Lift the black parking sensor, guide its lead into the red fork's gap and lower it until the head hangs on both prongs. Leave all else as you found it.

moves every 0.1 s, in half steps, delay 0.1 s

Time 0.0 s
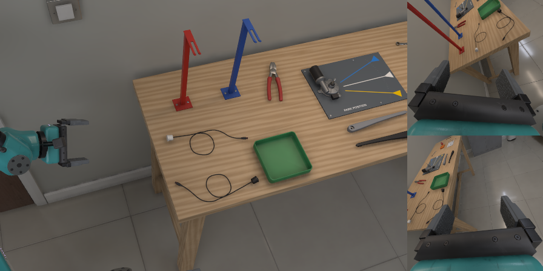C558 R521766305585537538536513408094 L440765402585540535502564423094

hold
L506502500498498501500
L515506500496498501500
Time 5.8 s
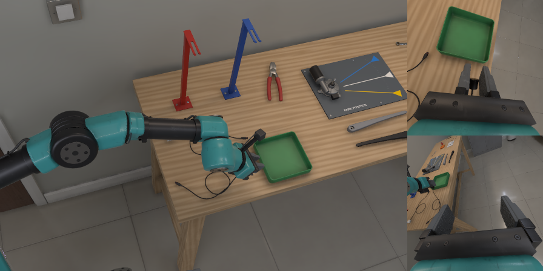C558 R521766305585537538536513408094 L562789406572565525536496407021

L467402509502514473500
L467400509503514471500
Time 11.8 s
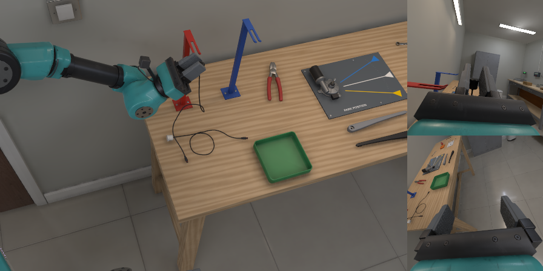C558 R521766305585537538536513408094 L514719439577442526532500405021

hold
hold
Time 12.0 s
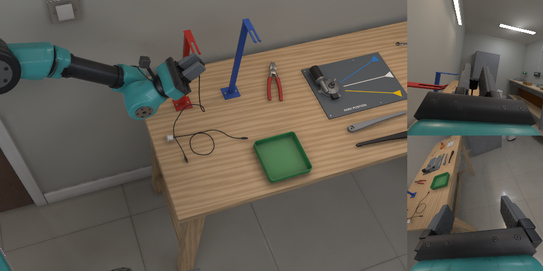C558 R521766305585537538536513408094 L514719439577442526532500405021

hold
hold
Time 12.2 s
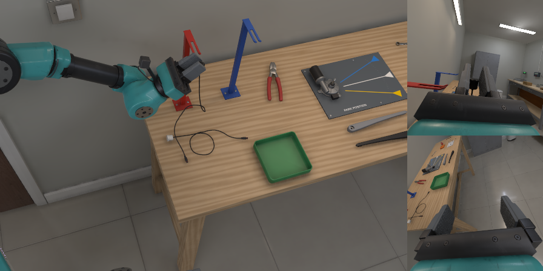C558 R521766305585537538536513408094 L514719439577442526532500405021

hold
hold
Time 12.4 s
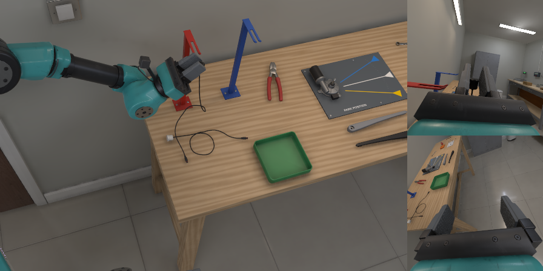C558 R521766305585537538536513408094 L514719439577442526532500405021

hold
hold
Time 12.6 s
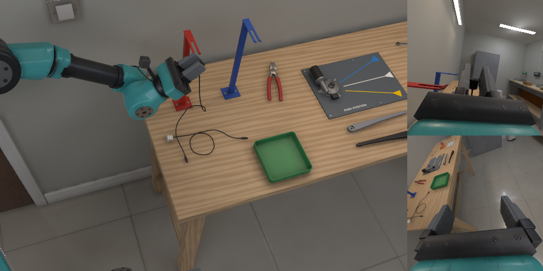C558 R521766305585537538536513408094 L514719439577442526532500405021

hold
hold
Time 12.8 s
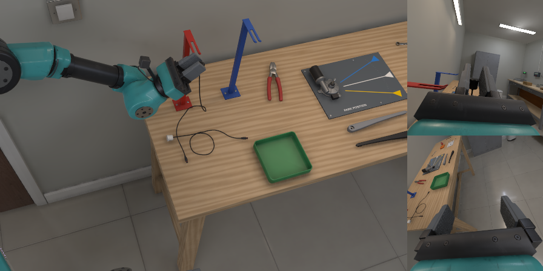C558 R521766305585537538536513408094 L514719439577442526532500405021

hold
hold
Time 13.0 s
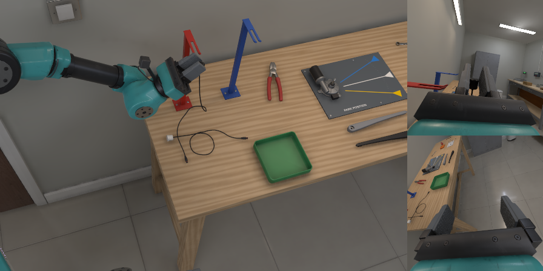C558 R521766305585537538536513408094 L514719439577442526532500405021

hold
hold
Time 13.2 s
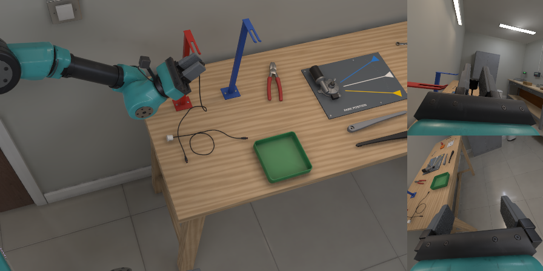C558 R521766305585537538536513408094 L514719439577442526532500405021

hold
hold
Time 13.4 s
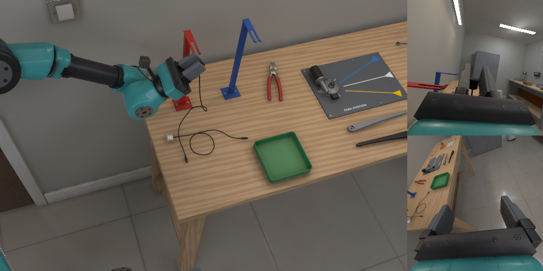C558 R521766305585537538536513408094 L514719439577442526532500405021

hold
hold
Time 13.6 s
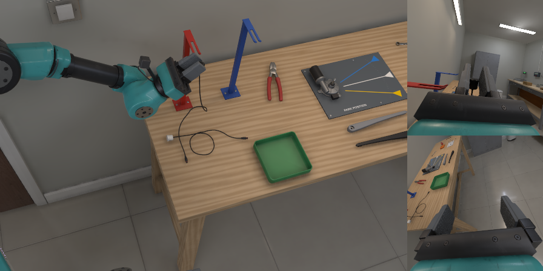C558 R521766305585537538536513408094 L514719439577442526532500405021

hold
hold
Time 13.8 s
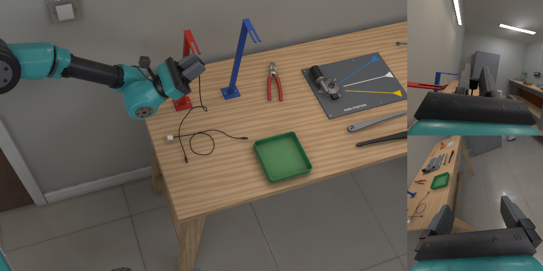C558 R521766305585537538536513408094 L514719439577442526532500405021

hold
hold
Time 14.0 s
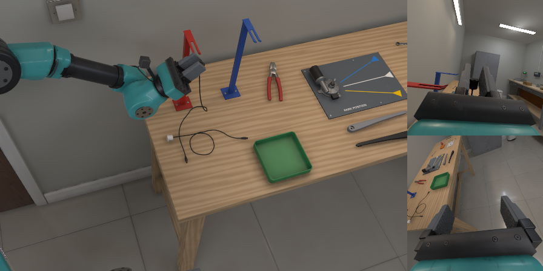C558 R521766305585537538536513408094 L514719439577442526532500405021

hold
hold
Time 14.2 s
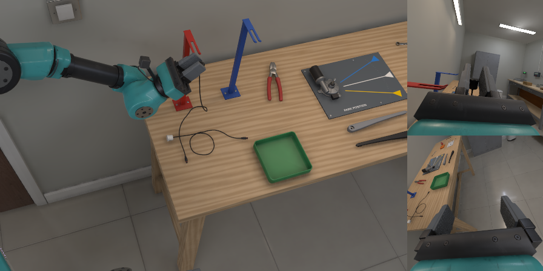C558 R521766305585537538536513408094 L514719439577442526532500405021

hold
L501500508
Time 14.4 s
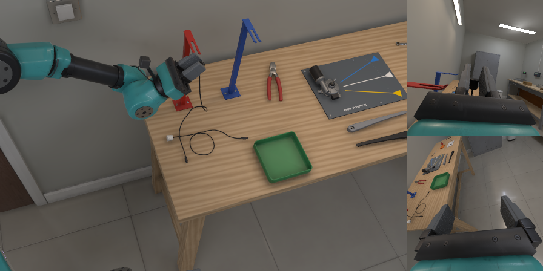C558 R521766305585537538536513408094 L514719439577442526532500405021

L500500517
L501500525500498500500
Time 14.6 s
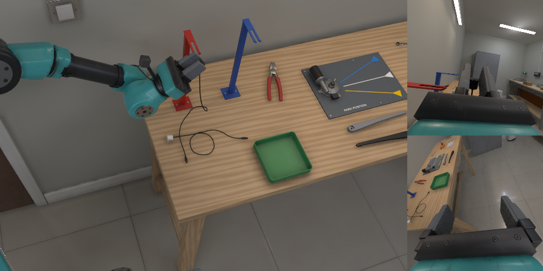C558 R521766305585537538536513408094 L514719441577442526532500405021

L502498533
L500498539
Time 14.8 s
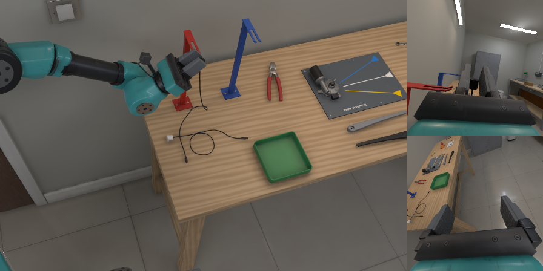C558 R521766305585537538536513408094 L514719444577441527533500406021

L498500539500498500500
L496500538
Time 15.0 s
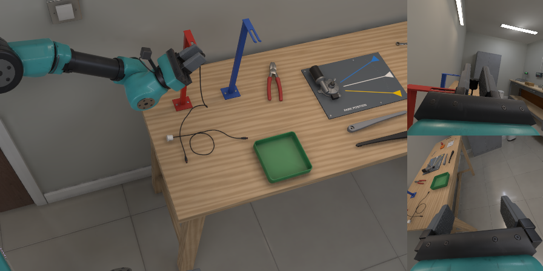C558 R521766305585537538536513408094 L514719449576441527533500406021

L492500535
L488500535
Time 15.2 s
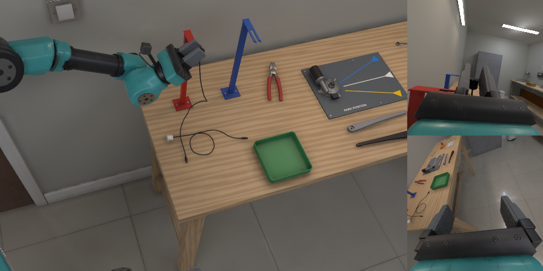C558 R521766305585537538536513408094 L513719452576441527534500406021

L488500535
L489500532
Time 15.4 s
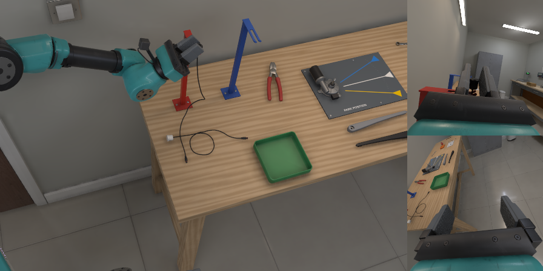C558 R521766305585537538536513408094 L512719456576441527534500406021

L491504527
L493508520
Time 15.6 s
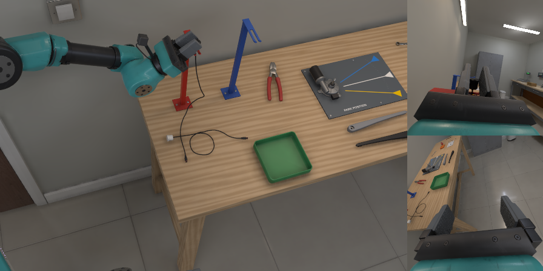C558 R521766305585537538536513408094 L511719459576442527534500406021

L495512510
L499512503
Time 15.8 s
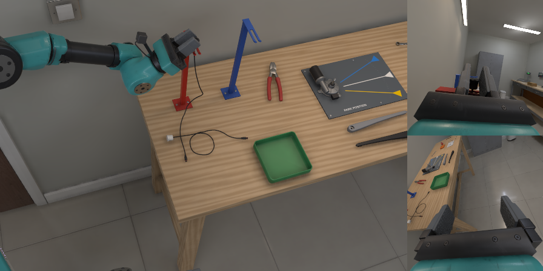C558 R521766305585537538536513408094 L510720461576442527534500406021

L500508500
L501508502500500500500
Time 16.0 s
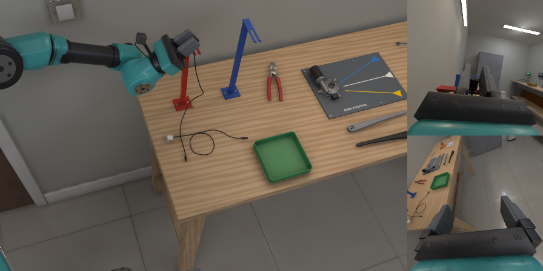C558 R521766305585537538536513408094 L510720461576441527534500406021

hold
hold
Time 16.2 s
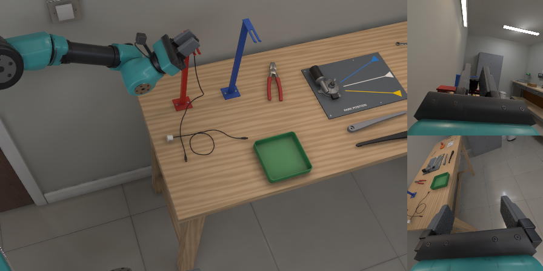C558 R521766305585537538536513408094 L510720461576440527533500406021

L501512502
L499512503
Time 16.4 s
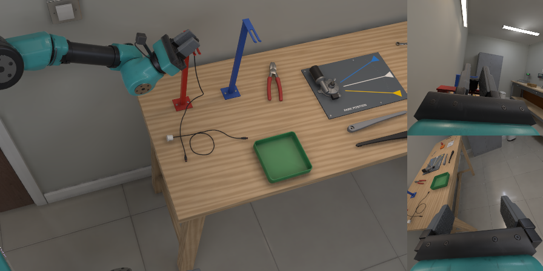C558 R521766305585537538536513408094 L510720461575440527533500406021

L498514505
L498516505
hold
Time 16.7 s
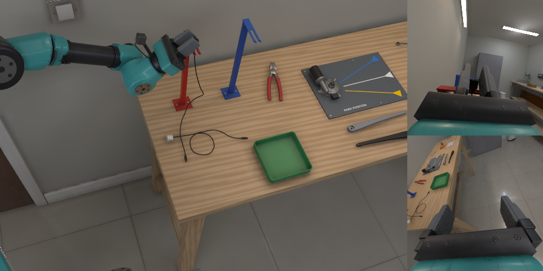C558 R521766305585537538536513408094 L510720461575439526533500406021

hold
L499506503
L498498501
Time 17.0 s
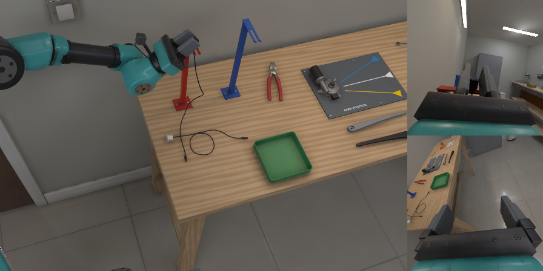C558 R521766305585537538536513408094 L510720461575440526533500406021

hold
L497498499
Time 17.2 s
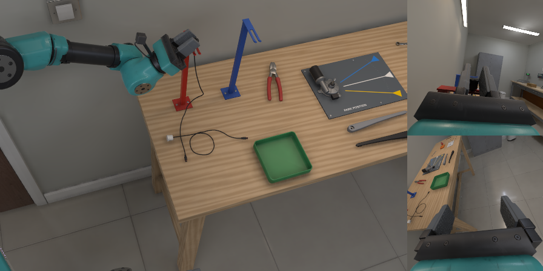C558 R521766305585537538536513408094 L510720461576441527534500406021

L499502498
R500500500 L500504500
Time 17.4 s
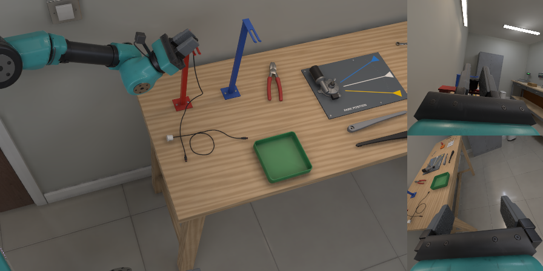C558 R521766305585537538536513408094 L509720461576441527534500406021

L500506500
L500506500
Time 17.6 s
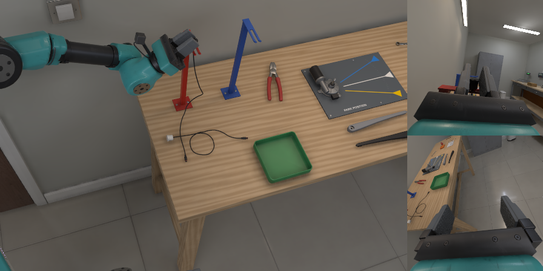C558 R521766305585537538536513408094 L510721461576441527534500406021

hold
hold
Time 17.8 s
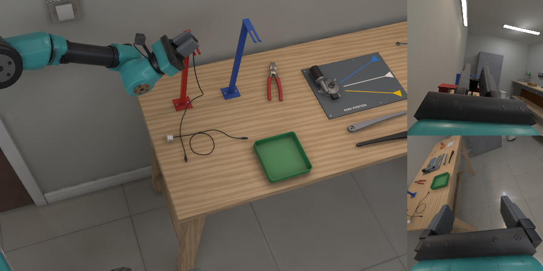C558 R521766305585537538536513408094 L510721461576441527534500406021

hold
hold
L500502500500500500514
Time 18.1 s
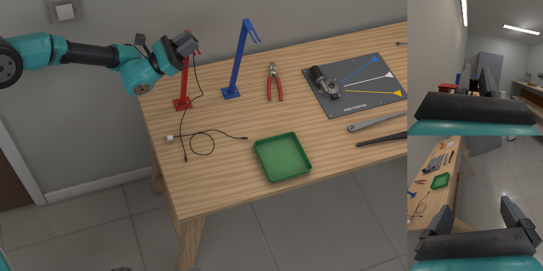C558 R521766305585537538536513408094 L510721461576441527534500406021

hold
hold
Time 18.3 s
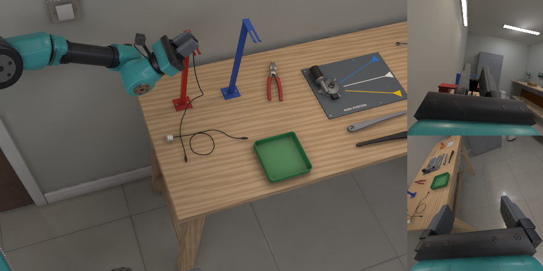C558 R521766305585537538536513408094 L509721461576441527534500406028

hold
L501502497
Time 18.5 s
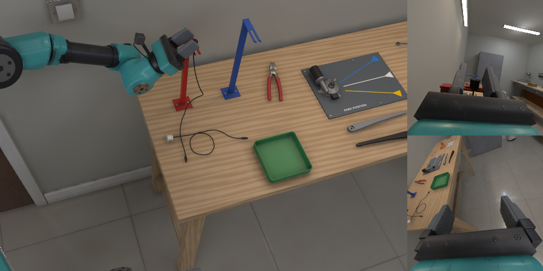C558 R521766305585537538536513408094 L509721461576441527534500406034

L496500495
L488500492
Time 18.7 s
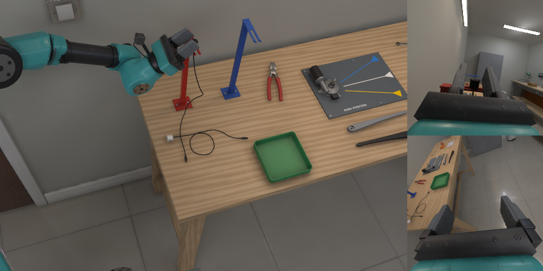C558 R521766305585537538536513408094 L509721461576441527534500406035

L471498488
R500500500 L454494486500500500516
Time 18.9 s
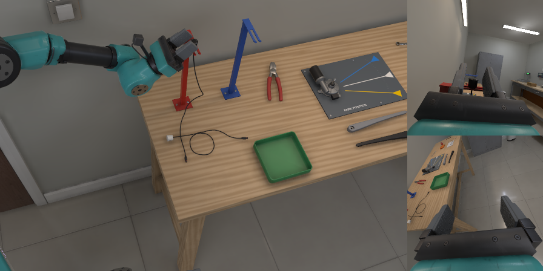C558 R521766305585537538536513408094 L506721459576441527534500406035

L436490480
L426490476500500500528
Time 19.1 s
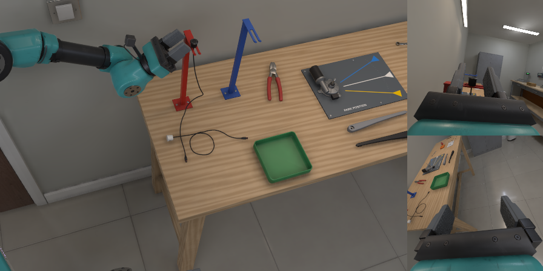C558 R521766305585537538536513408094 L499720457576441527534500406047

L428490475
L435490476500500500524
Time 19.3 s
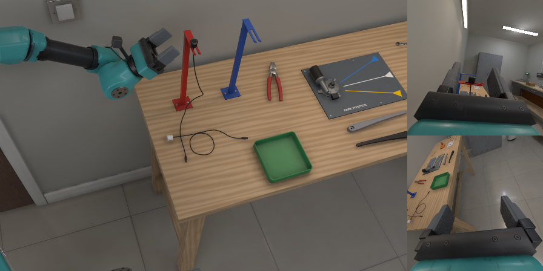C558 R521766305585537538536513408094 L491719454576441527534500406065

L455494483
L473496491
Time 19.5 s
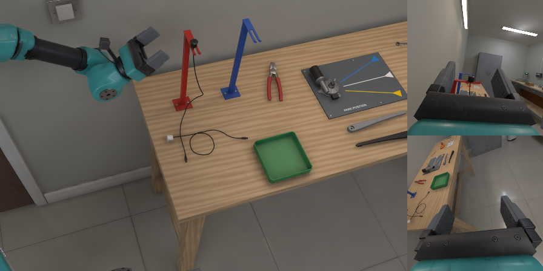C558 R521766305585537538536513408094 L485718452576441527534500406080

L488498496
hold
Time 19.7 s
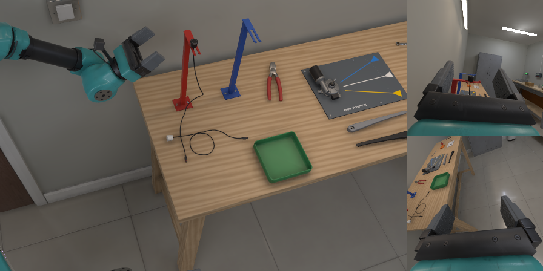C558 R521766305585537538536513408094 L484718452576441527534500406080

hold
L500500500
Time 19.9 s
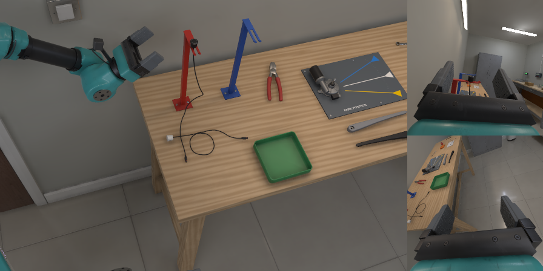C558 R521766305585537538536513408094 L484718452576441527534500406080

hold
hold
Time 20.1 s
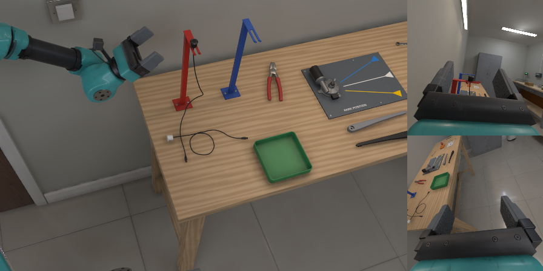C558 R521766305585537538536513408094 L484718452576441527534500406080

hold
hold
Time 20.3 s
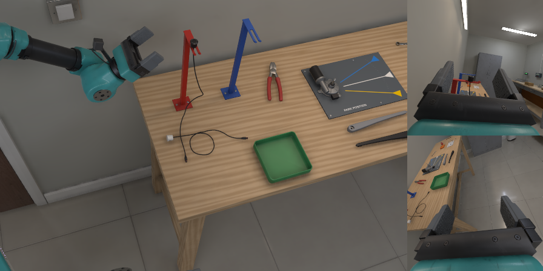C558 R521766305585537538536513408094 L484718452576441527534500406080

hold
hold
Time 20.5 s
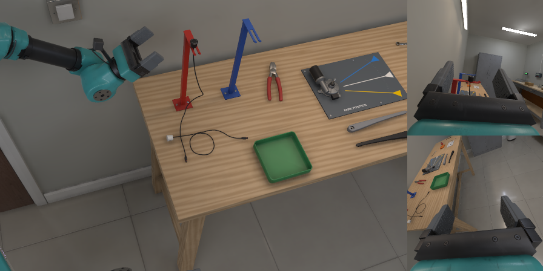C558 R521766305585537538536513408094 L484718452576441527534500406080

done
